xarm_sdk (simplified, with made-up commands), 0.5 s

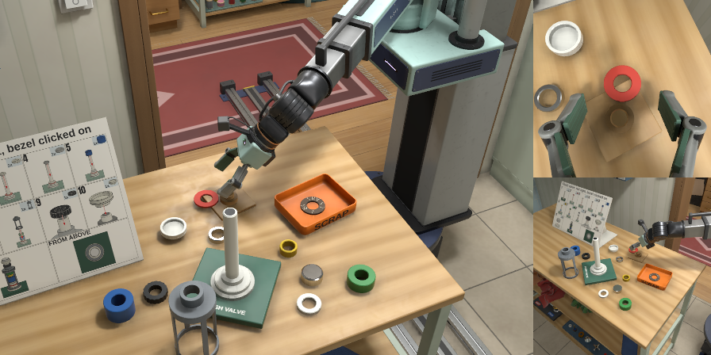R 675 295 66, 63 -19 -75, -28 -96 0, 78. Camera 1029 1316 1021, -31 -68 -66, -91 41 1
arm.set_servo_cartesian([674.6, 294.7, 65.6, 180.0, -41.0, -16.4])
arm.set_gripper_position(690)

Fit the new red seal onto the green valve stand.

arm.set_servo_cartesian([695.9, 287.9, 44.6, 180.0, -41.0, -16.7])
